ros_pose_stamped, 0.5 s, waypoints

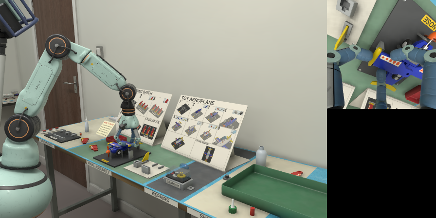R 324 -271 74, -1 2 -100, -2 100 2, 34, tips 0 -25 132, 22 12 132, -22 12 132. Base. Camera -496 -1267 518, 71 67 -21, 68 -73 -2
pose: {position: {x: 0.3237, y: -0.2708, z: 0.0736}, orientation: {x: 0.008, y: -1.000, z: -0.011, w: 0.003}}
gripper: {position: 0.0339}
thumb: {thumb_x: 0.0000, thumb_y: -0.0246, thumb_z: 0.1320}
index: {index_x: 0.0219, index_y: 0.0120, index_z: 0.1319}
middle: {middle_x: -0.0223, middle_y: 0.0121, middle_z: 0.1321}
base: {forward: 0.0000, left: 0.0000, turn_left: 0.000}

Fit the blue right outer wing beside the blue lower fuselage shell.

pose: {position: {x: 0.3251, y: -0.2710, z: 0.0615}, orientation: {x: 0.007, y: -1.000, z: -0.005, w: 0.000}}
gripper: {position: 0.0194}
thumb: {thumb_x: 0.0000, thumb_y: -0.0236, thumb_z: 0.1313}
index: {index_x: 0.0171, index_y: 0.0109, index_z: 0.1295}
middle: {middle_x: -0.0175, middle_y: 0.0102, middle_z: 0.1298}
base: {forward: 0.0000, left: -0.0001, turn_left: 0.000}
